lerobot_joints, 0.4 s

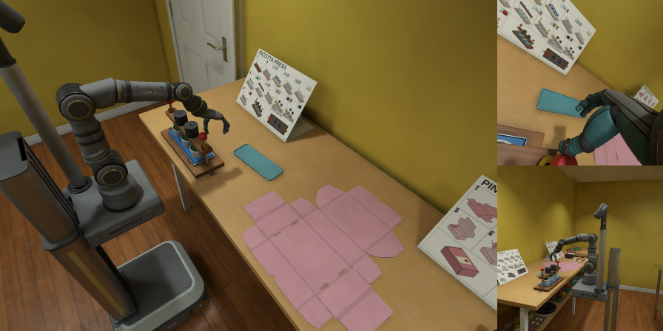R joints 5 -8 3 117 -22 39 38, 460 -44 1068, 0 0 -100, 90 -45 0, 54, tips 14 4 105, 20 70 105, 6 70 106. Torso joints 539. Base. Camera 48 -860 1780, 40 58 -71, 82 -57 0
{"j1.pos": 5.1, "j2.pos": -8.5, "j3.pos": 3.1, "j4.pos": 117.1, "j5.pos": -22.2, "j6.pos": 39.3, "j7.pos": 37.9, "grip.pos": 67, "thumb_x.pos": 13.6, "thumb_y.pos": 3.7, "thumb_z.pos": 104.5, "index_x.pos": 20.2, "index_y.pos": 70.4, "index_z.pos": 105.5, "middle_x.pos": 5.5, "middle_y.pos": 69.8, "middle_z.pos": 105.6, "t1.pos": 538.9, "forward.pos": 0.0, "left.pos": 0.0, "turn_left.pos": 0.0}

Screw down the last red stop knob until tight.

{"j1.pos": 4.3, "j2.pos": -19.2, "j3.pos": 3.0, "j4.pos": 123.5, "j5.pos": -20.2, "j6.pos": 43.6, "j7.pos": 36.0, "grip.pos": 61, "thumb_x.pos": 12.6, "thumb_y.pos": 6.5, "thumb_z.pos": 105.0, "index_x.pos": 20.3, "index_y.pos": 68.9, "index_z.pos": 105.5, "middle_x.pos": 5.5, "middle_y.pos": 68.4, "middle_z.pos": 105.6, "t1.pos": 539.9, "forward.pos": 0.1, "left.pos": 0.1, "turn_left.pos": 0.0}
